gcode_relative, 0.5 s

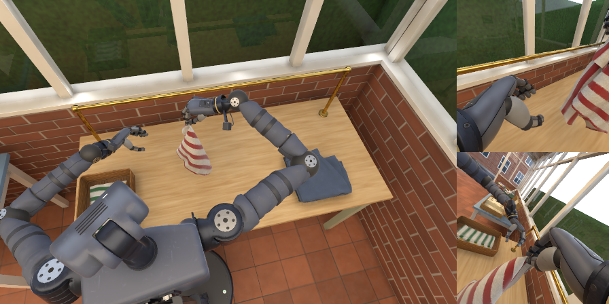R 495 -222 470, 18 41 -89, 35 82 45, 0, tips 15 38 125, 21 51 126, 4 49 126, -12 47 122, -27 49 109. L 563 -23 321, -7 -66 -75, -91 36 -23, 50, tips 15 -14 124, 22 -80 126, 4 -79 125, -13 -80 122, -28 -82 109. Base. Camera -104 -151 1273, 46 -19 -87, -32 -95 3

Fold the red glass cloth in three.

T1 G91 G1 X-18.7 Y7.0 Z5.9 A-1.2 B1.0 C9.8 S0.0
T2 G91 G1 X-10.5 Y5.4 Z-15.1 A-4.2 B3.6 C-4.6 S50.4
